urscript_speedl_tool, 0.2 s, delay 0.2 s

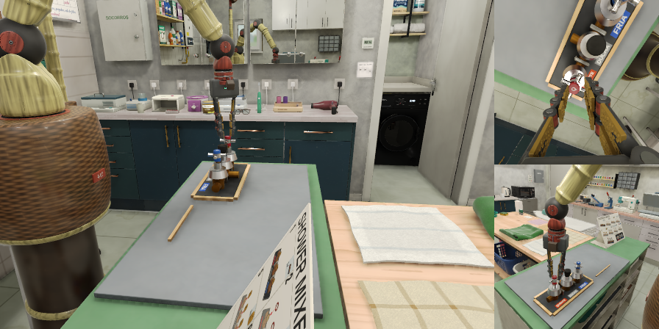R -78 260 1103, 1 100 0, -93 0 -36, 28. Base. Camera 1307, -1 33 94, 100 2 0

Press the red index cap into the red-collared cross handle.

speedl(in_tool([0.000, -0.002, 0.001, 0.00, 0.00, 0.00]), a=5)
rq_move(255)
set_base([0.000, 0.000, 0.00])
